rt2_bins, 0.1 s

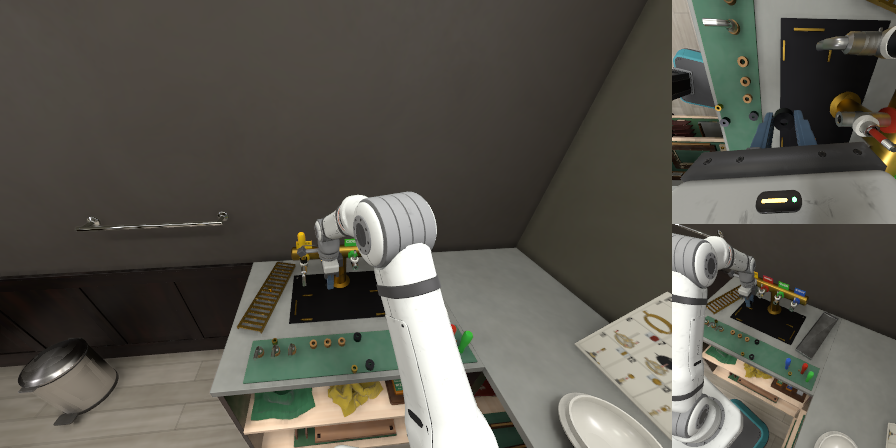R 574 260 208, -1 0 -100, 95 32 -1, 29. Base. Camera 13 162 806, 84 11 -53, 13 -99 0

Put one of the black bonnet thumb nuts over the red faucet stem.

0 139 130 137 128 128 157 255 128 128 128
